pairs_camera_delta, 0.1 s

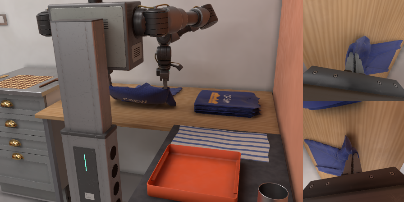R 78 -82 1680, 6 79 61, -9 61 -79, 3. L -251 -105 1783, 18 80 57, 46 -58 67, 3. Base. Camera 628, -4 -94 -33

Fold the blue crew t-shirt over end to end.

R: position x=+1 y=+0 z=+1 rotation rx=-0.1 ry=-0.1 rz=-0.1 grip=-3 | L: position x=+0 y=+0 z=+1 rotation rx=+0.0 ry=+0.1 rz=+0.3 grip=-3 | base forward=-50 left=+0 turn_left=+0.0
